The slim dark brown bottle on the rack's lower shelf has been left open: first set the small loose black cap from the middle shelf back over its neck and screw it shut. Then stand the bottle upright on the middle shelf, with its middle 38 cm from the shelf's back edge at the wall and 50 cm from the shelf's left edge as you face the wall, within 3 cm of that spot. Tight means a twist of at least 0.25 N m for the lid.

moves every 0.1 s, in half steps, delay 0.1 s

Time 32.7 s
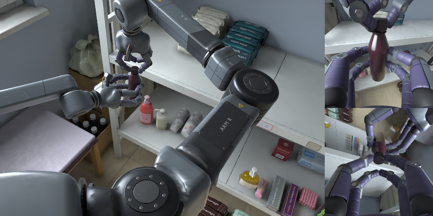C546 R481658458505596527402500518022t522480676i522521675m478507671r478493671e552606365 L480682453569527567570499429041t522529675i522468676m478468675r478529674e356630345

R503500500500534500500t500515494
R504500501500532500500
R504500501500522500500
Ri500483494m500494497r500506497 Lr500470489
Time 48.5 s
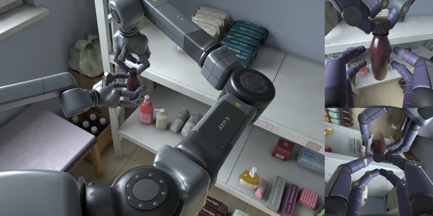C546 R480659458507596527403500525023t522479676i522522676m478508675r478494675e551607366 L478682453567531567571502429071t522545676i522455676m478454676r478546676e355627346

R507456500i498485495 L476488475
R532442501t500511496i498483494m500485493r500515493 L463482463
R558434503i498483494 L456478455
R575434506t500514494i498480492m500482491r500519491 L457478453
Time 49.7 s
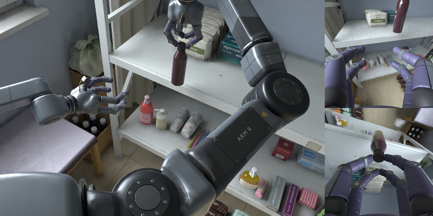C546 R532634467506596527403499525022t522480675i522521675m478507675r478494675e563600355 L464675437567531567571502429071t522545676i522455676m478454676r478545676e334630334

R599500524i498468485
R601500525i498468485
R600500527i498468485
R600500527i498468485
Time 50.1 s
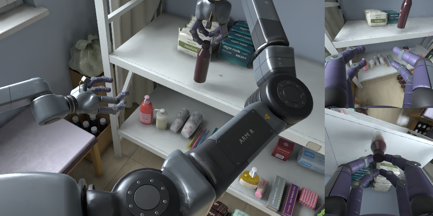C546 R552634472506596526403499525022t522480675i522521675m478507675r478494675e564600354 L464675437567531567571502429071t522545676i522455676m478454676r478545676e334629334

R595502526i498468485
R582506521i498468485
R563512516i498468485
R533522509i498468485
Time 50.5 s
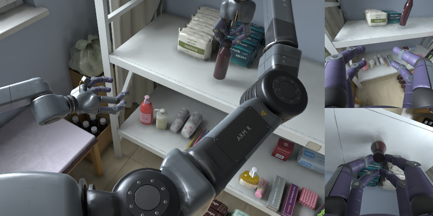C546 R571637477506596526403499525022t522480675i522521675m478507675r478494675e561599357 L464675437567531568571502429071t522545676i522455676m478454676r478545676e334630334

R510530503i498468485
R500526500i498468485e506504495
R498516499i498468485e505500496
Ri498468485e504498495
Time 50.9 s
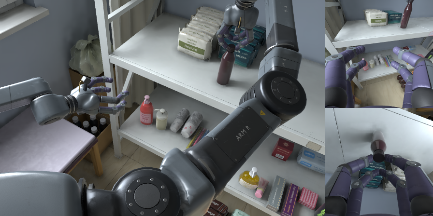C546 R571642478507596527403500525022t522480675i522521675m478507675r478494675e562600356 L464675437567531567571502429071t522545676i522455676m478454676r478545676e334629334

R498500499i498468485
Ri498468485
Ri498468485
Ri498468485
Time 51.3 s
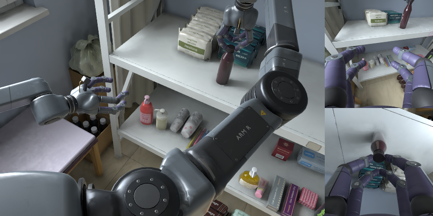C546 R571642477507596527403500525022t522480675i522521675m478507675r478494675e562600356 L464675437567531567571502429071t522545676i522455676m478454676r478545676e334629334

Ri498468485
Rt500511496i499483494m500484492r500516492
Rt500501500i500499500m500499500r500501500
Rt500499500i500501500m500501500r500499500
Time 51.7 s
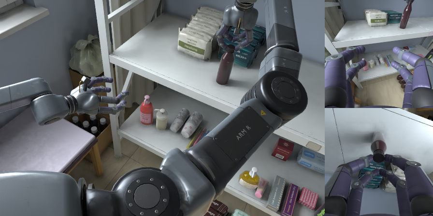C546 R571642477507596527403500525025t522479676i522523676m478509675r478493675e562600356 L464675437567531567571502429071t522545676i522455676m478454676r478545676e334629334

Rt500498500i500502500m500502500r500498500
R500502500t500497499i500503499m500503499r500497499
Rt500492500i500508500m500512500r500488500
Rt500487500i500513500m500520500r500478500
